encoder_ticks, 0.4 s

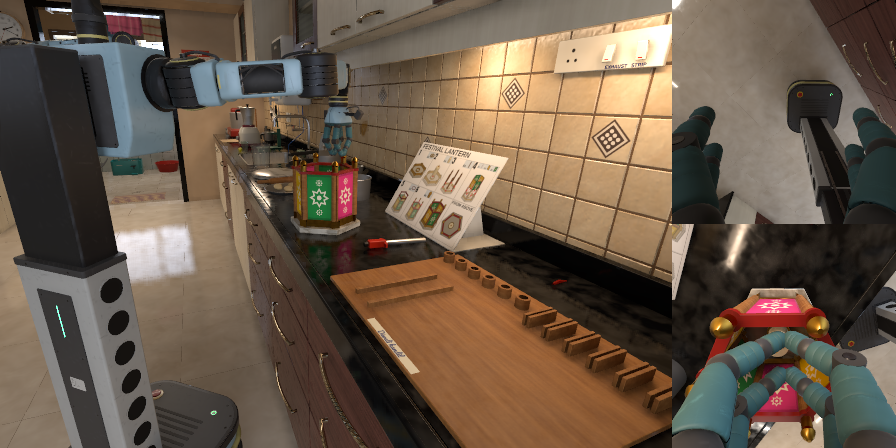R joints 104 75 -100 91 -87 93 36, 465 -444 261, 0 0 -100, -94 35 0, 0, tips 19 -5 131, 19 7 131, -19 7 131, -19 -4 131. L joints 127 67 -105 121 112 -99 144, 377 250 360, 0 0 -100, 0 -100 0, 112, tips 19 66 131, 19 -66 131, -19 -66 131, -19 66 131. Torso joints 788. Base. Camera -631 -812 415, 90 30 -32, 32 -95 1
3227,2907,911,3080,1062,3109,2454,0,19,-5,131,19,7,131,-19,7,131,-19,-4,131,3495,2809,856,3427,3327,918,3690,112,19,66,131,19,-66,131,-19,-66,131,-19,66,131,788,0,0,2048

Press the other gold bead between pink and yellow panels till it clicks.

3197,2767,919,2837,1070,3094,2351,0,19,5,126,19,-8,124,-19,-8,124,-19,10,123,3496,2811,857,3430,3328,918,3692,112,19,66,131,19,-66,131,-19,-66,131,-19,66,131,788,0,0,2048
